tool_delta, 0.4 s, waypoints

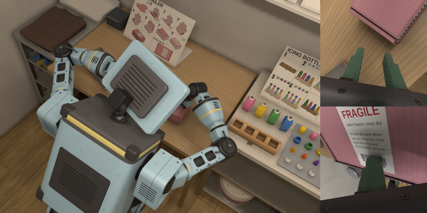R 145 1351 990, -56 81 17, 70 57 -42, 0. L -31 1294 1056, 34 86 37, -14 44 -89, 33. Base. Camera 1445, 6 81 58, 100 -7 0

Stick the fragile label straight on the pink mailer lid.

R498489485500500500500 L491492499497499496500 B500500500
